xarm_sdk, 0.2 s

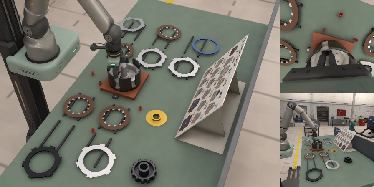R 438 -17 63, 0 0 -100, -34 94 0, 11. Base. Camera 1011 -1057 1178, -28 63 -73, 92 39 -1
arm.set_servo_cartesian([438.4, -16.8, 63.2, 179.8, 0.1, -160.0])
arm.set_gripper_position(83)
base.move(0.0, 0.0, 0.0)

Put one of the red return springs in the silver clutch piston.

arm.set_servo_cartesian([438.3, -16.8, 59.2, 179.8, 0.1, -160.0])
arm.set_gripper_position(52)
